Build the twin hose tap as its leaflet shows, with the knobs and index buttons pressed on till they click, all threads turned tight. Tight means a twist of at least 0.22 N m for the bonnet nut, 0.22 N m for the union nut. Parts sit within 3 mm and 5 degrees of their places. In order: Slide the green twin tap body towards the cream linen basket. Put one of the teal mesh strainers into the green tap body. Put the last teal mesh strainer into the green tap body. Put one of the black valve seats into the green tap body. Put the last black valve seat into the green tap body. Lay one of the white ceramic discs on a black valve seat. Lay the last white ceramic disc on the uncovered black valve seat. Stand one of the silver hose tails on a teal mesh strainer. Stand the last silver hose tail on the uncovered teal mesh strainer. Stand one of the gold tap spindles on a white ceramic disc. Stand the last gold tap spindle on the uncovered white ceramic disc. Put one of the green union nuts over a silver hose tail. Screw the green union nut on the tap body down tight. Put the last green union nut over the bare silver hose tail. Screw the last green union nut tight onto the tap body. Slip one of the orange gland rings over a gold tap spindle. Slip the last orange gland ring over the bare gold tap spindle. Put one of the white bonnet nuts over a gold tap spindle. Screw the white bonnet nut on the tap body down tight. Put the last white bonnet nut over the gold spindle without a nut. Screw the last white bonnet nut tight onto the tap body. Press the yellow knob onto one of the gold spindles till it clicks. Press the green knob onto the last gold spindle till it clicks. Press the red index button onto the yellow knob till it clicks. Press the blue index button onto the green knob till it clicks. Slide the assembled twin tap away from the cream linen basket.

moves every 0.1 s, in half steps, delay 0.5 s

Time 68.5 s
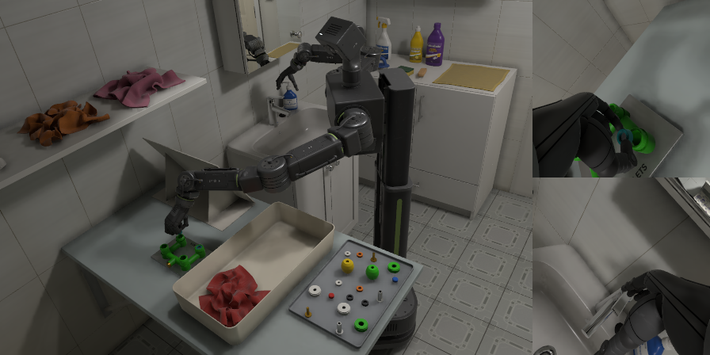C533 R506699756500600500410500544081t513490603i518589604m503590605r489590602l476588586e601668737 L397734546505600504579493561007t515476591i515448592m505463557r492465550l482466546e487678538

L501502498497500496500
L498508499492500486500
L498512499491500484500
L499512502
L502510501
L503508499498500499500
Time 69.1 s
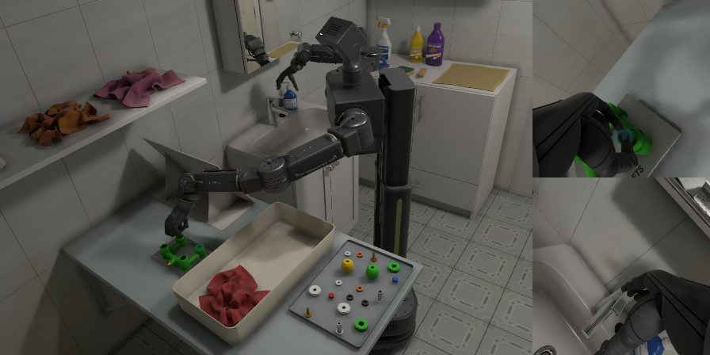C533 R506699756500600500410500544081t513490603i518589604m503590605r489590602l476588586e601668737 L397736546505600504579494560008t516476591i515449592m505463557r492465550l482466546e486679539

L504506497
Lt499496498i500503499r500500501
hold
hold
hold
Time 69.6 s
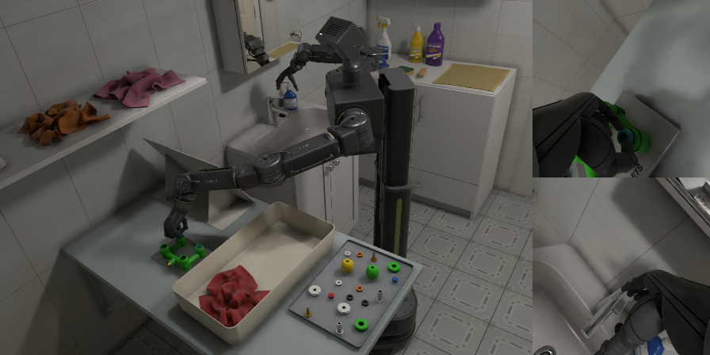C533 R506699756500600500410500544081t513490603i518589604m503590605r489590602l476588586e601668737 L396738546513599499579490561008t516476591i515449592m505463557r492465550l482466546e483680547

hold
L503498499492500498500
L502498501485500494500
L502496501479500493500
L502498501477500492500
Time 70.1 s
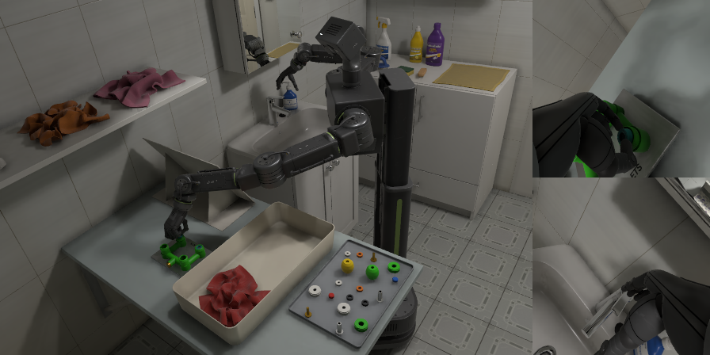C533 R506699756500600500410500544081t513490603i518589604m503590605r489590602l476588586e601668737 L396739546513599499579490561007t515476591i515448592m505463557r492465551l482466546e483680548

L502500501475502491500
L502502501477502492500
L503502499482502495500
hold
L504500497
